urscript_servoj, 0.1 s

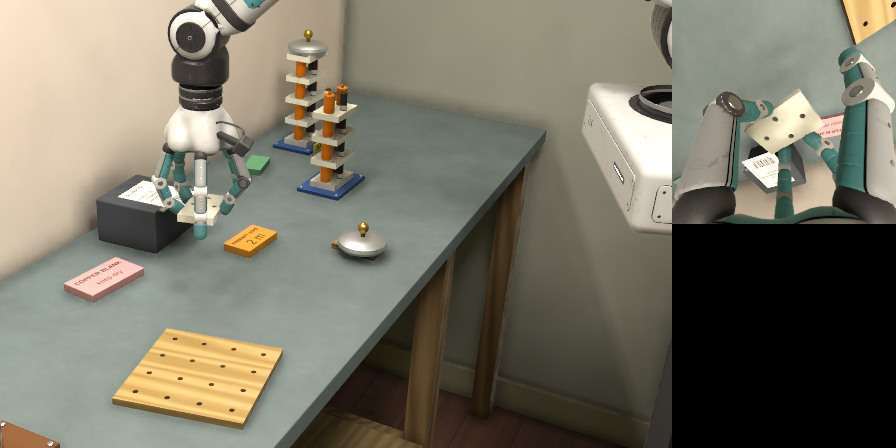R joints 6 54 77 0 48 0, 696 -69 128, 0 0 -100, 99 -12 0, 52, tips 0 -34 145, 92 -30 144, 19 28 145, -20 29 146, -89 -29 145. Torso joints 778. Camera 437 1116 673, 5 -90 -43, -100 -8 5
servoj([0.1120, 0.9452, 1.3514, 0.0069, 0.8419, 0.0040])
rq_move(171)
set_thumb([0.000, -0.034, 0.145])
set_index([0.092, -0.030, 0.144])
set_middle([0.019, 0.028, 0.145])
set_ring([-0.020, 0.029, 0.146])
set_little([-0.089, -0.029, 0.145])
set_torso([0.778])

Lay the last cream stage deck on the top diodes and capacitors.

servoj([0.1896, 0.8954, 1.4018, -0.0033, 0.8475, -0.0319])
rq_move(195)
set_thumb([0.000, -0.007, 0.132])
set_index([0.090, -0.029, 0.144])
set_middle([0.008, 0.007, 0.135])
set_ring([-0.008, 0.006, 0.135])
